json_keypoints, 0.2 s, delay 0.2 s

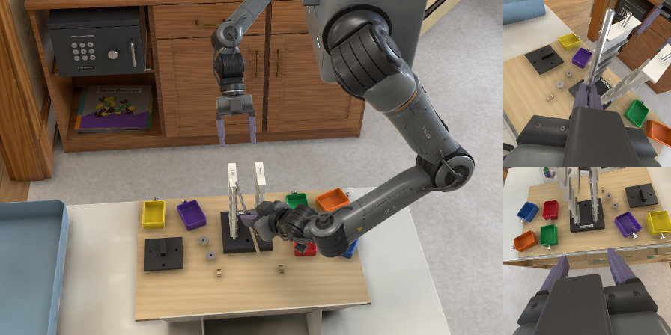R 243 -131 156, -5 71 -71, 100 7 0, 74. L 239 149 161, 50 -63 -60, -75 -66 5, 7. Base. Camera 352 1223 1449, -8 -69 -72, -100 9 1
{"right": {"points": [248.9, -215.9, 241.1, 196.6, -134.3, 156.2, 290.4, -128.2, 156.3]}, "left": {"points": [179.1, 224.1, 232.2, 229.3, 140.4, 161.3, 249.4, 157.9, 159.8]}, "base": [0.0, 0.0, 0.000]}

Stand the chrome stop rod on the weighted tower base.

{"right": {"points": [249.1, -215.9, 241.2, 196.7, -134.3, 156.3, 290.5, -128.2, 156.4]}, "left": {"points": [178.8, 221.3, 212.3, 227.9, 121.4, 166.4, 244.9, 131.9, 166.2]}}
